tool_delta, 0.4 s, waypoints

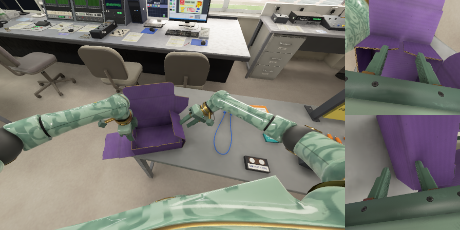R 68 543 357, -69 72 -12, -71 -70 -12, 48. L -202 540 298, -1 100 1, -12 -1 99, 53. Base. Head -11 53. Camera 627, 0 80 61, 100 0 0

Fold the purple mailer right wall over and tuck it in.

R498533525508500500514 L501500509501500500501 B500500500
